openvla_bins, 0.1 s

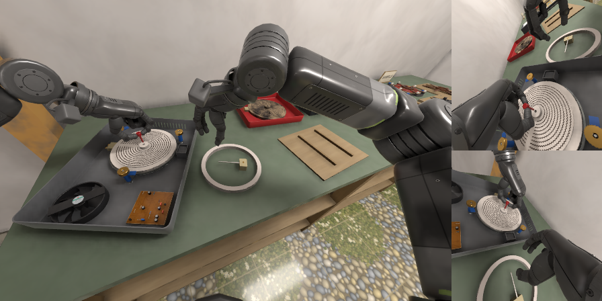R -40 -41 399, -6 70 71, -68 -55 49, 42, tips 15 18 124, 24 75 125, 6 75 125, -10 40 66, -22 39 59. L -256 -42 451, -1 65 76, -72 52 -45, 2, tips 18 -34 106, 19 -57 108, 7 -45 63, -10 -43 56, -22 -42 51. Base. Head -12 28. Camera 387, 6 -71 -70

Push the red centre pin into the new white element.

128 128 128 128 128 128 112 128 128 128 128 128 128 128 128 128 128 128 128 128 128 128 128 128 128 128 128 128 0 128 128 128 128 128 128 128 128 128 128 128 128 128 128 128 128 128 128 128 128
